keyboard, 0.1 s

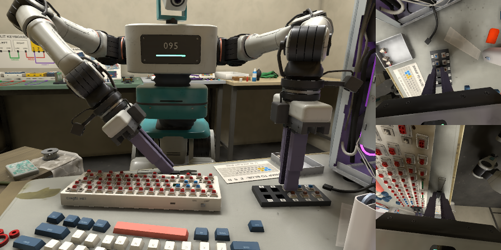R -46 251 524, 64 77 2, -4 0 100, 14. L 203 239 441, 0 100 0, 5 0 -100, 14. Base. Camera 270, 0 27 96, 100 -1 0

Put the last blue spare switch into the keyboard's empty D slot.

R> z14 L> x14
